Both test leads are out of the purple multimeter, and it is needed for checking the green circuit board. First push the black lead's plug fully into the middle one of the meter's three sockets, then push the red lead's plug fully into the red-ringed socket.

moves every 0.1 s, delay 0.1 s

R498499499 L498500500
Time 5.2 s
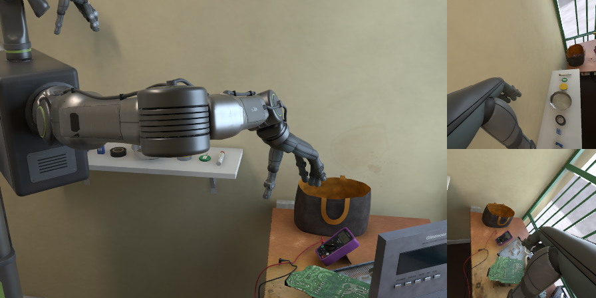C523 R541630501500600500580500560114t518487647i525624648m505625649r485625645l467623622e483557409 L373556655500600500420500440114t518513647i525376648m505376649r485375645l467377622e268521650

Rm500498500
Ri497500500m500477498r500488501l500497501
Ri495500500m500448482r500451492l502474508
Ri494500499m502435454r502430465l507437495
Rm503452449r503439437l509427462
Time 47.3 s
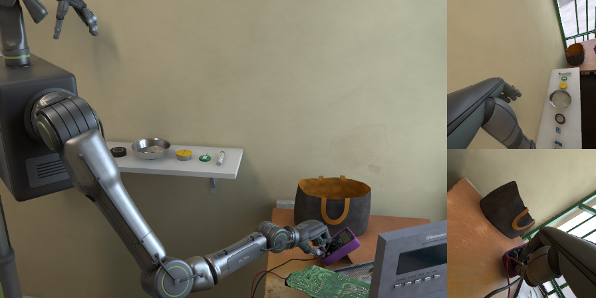C523 R577712550558581512552453571000t516550646i520567649m508553575r488551566l474550560e468680473 L371560655500600500420500440114t518513647i525376648m505376649r485375645l467377622e268524649

R503515497508513502500
R502515497506511502500
R502515496504508502500
R503514496502505502500
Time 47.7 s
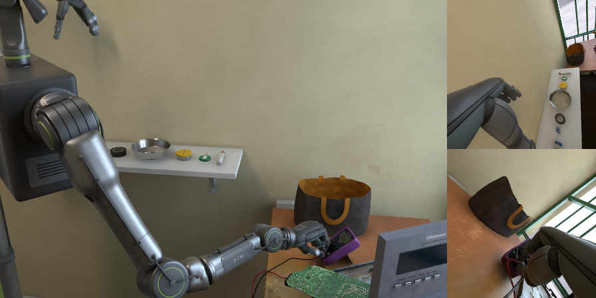C523 R577713551558580512560447560000t514552645i520567650m508553575r488551566l474550560e465681476 L371560655500600500420500440114t518513647i525376648m505376649r485375645l467377622e268524649

hold
hold
hold
hold
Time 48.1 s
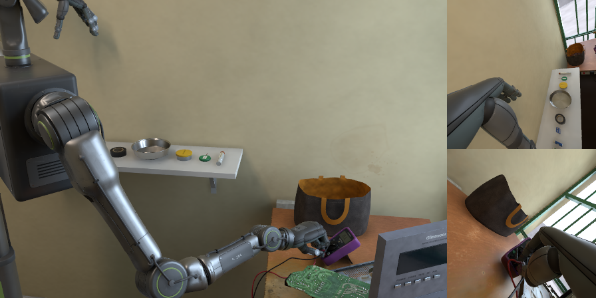C523 R577713551558580512562446558000t513552645i520567650m508553575r488551566l474550560e464682476 L371560655500600500420500440114t518513647i525376648m505376649r485375645l467377622e268524649

R503511496
R501508496
R500505496
R500503497
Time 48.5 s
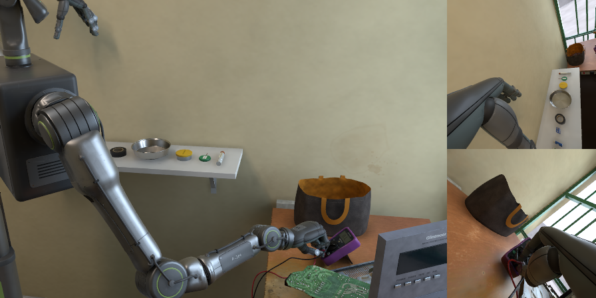C523 R577713551558580512562447557000t513552644i520567650m508553575r488551566l474550560e464682476 L372560655500600500420500440114t518513647i525376648m505376649r485375645l467377622e268524649

hold
hold
hold
R499504497502505501500
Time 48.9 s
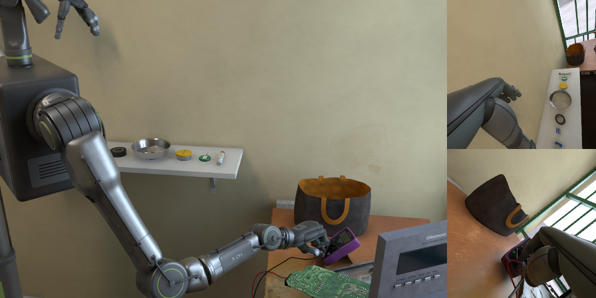C523 R577713551558581512562447558000t513552645i520567650m508553575r488551566l474550560e463682476 L372560655500600500420500440114t518513647i525376648m505376649r485375645l467377622e268525649

R499505497505508501500
R498505497508512501500
R498506497508512501500
R499508497506510501500
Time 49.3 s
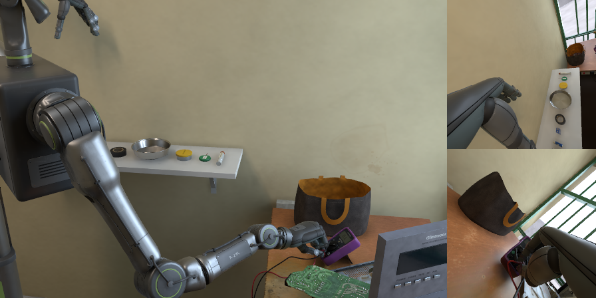C523 R576713551558581512567445549000t512552645i520567650m508553575r488551566l474550560e462683478 L372560655500600500420500440114t518513647i525376648m505376649r485375645l467377622e268525650

R501511497
R502513497
R503515496
hold
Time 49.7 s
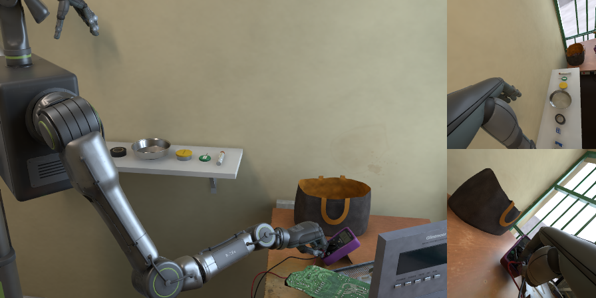C523 R576713551559580512570442542000t511553644i520567650m508553575r488551566l474550560e460684480 L372560655500600500420500440114t518513647i525376648m505376649r485375645l467377622e268525650

Rt511529486i507461479
hold
R502513495
hold
